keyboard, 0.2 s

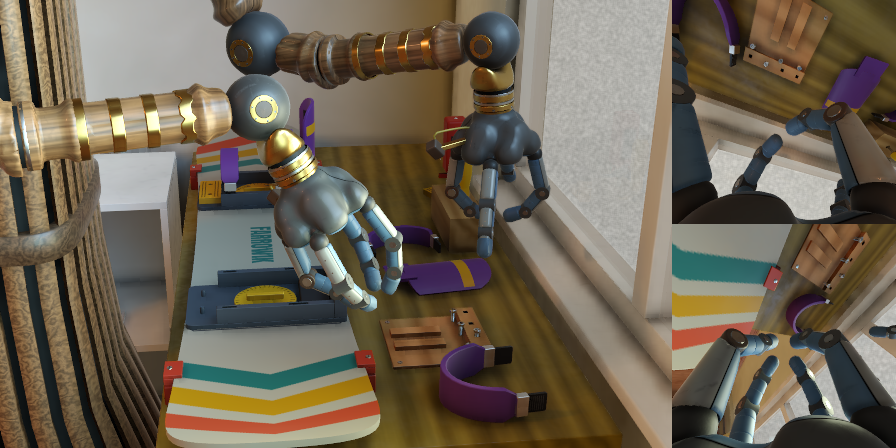R 40 556 1127, 49 87 -3, 85 -49 -19, 31, tips 0 -25 179, 25 0 179, 0 25 179, -25 0 179. L 249 558 1372, 10 100 2, -95 9 28, 14, tips 0 17 163, 146 0 157, 0 -17 163, -146 0 157. Base. Camera 743, 0 38 92, 100 1 0

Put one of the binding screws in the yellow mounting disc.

R> a14 s13 k3 q1 j1 x1 L> a11 f39 s24 q1 j2 x1
